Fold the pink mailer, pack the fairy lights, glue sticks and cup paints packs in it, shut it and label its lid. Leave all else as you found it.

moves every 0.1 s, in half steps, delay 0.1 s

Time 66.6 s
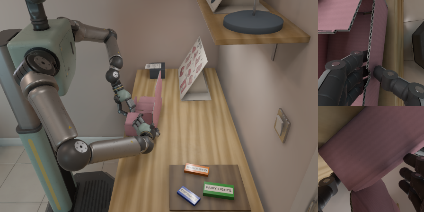C534 R480703511501531595419445519087t500446645i523556646m500552647r477552647e431639396 L454709541537584460410543508000t500511639i523496648m500498646r477500645e418635646

R489516513465502489500i500494501
R491512511463510491500i500493502
R493506508464518493500
R498500502468528494500i500493501
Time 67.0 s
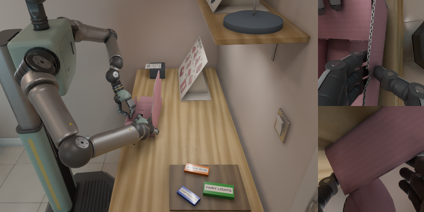C534 R479705514510556583417459538087t500447645i523554646m500552647r477552647e434635395 L454709541537584459410543508000t500511639i523496648m500498646r477500645e418635646

R500496496472536496500i500493501
R497500492477538506500
R491506491483536517500t500502500
R487512491484536525500
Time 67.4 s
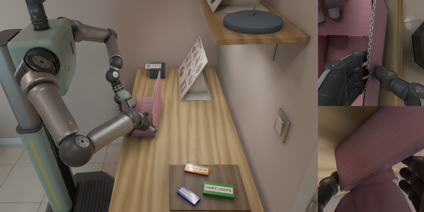C534 R479704513526568568429466561087t500447645i523551647m500552647r477552647e434635396 L454709541537584459410543508000t500511639i523496647m500498646r477500645e418635646

R483516493484536529500i500496500
R480514494480534527500
R483514493474530524500t500499500i500499500e556496550
R485512491470530524500
